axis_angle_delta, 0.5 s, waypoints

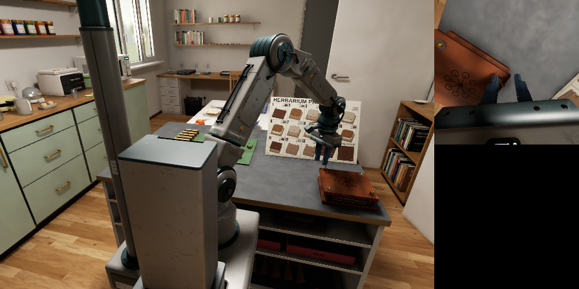R 474 -335 103, 1 0 -100, 77 63 1, 29. Base. Camera -454 -163 560, 88 24 -42, 26 -96 -1

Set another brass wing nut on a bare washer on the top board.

position: 2.8 20.0 -0.3; rotation: -0.03 0.23 0.97 2.7
base: 0.0 0.0 0.0
